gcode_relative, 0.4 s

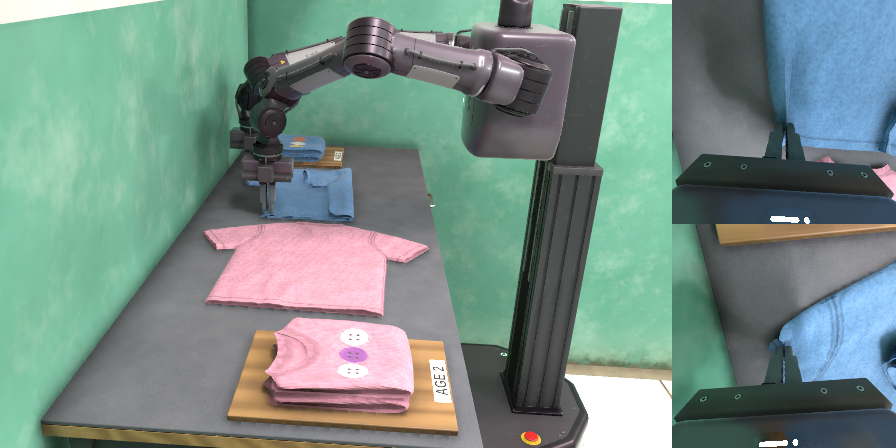R 665 -154 794, 1 0 -100, -100 -3 -1, 2. L 582 106 794, 1 0 -100, -100 -3 -1, 5. Base. Camera 356 1507 1317, 4 -93 -37, -100 -6 3

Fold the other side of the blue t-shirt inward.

T1 G91 G1 X-4.6 Y-0.7 Z0.0 A0.2 B0.3 C0.0 S0.0
T2 G91 G1 X-4.3 Y-0.5 Z-0.1 A0.0 B0.0 C0.0 S6.4
M100 (base) 0.3 0.0 0.0
